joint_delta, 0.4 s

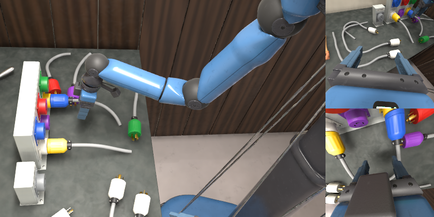R joints 33 14 84 4 -85 -17, 500 -467 910, 22 -7 -97, -27 -96 1, 68. L joints -8 -30 121 45 -47 120, 386 55 990, 61 -62 -50, -74 -67 -7, 94. Torso joints 802. Base. Camera 635 278 1909, -33 -53 -78, -93 34 16

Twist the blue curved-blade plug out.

R539634284522594429500 B500500500
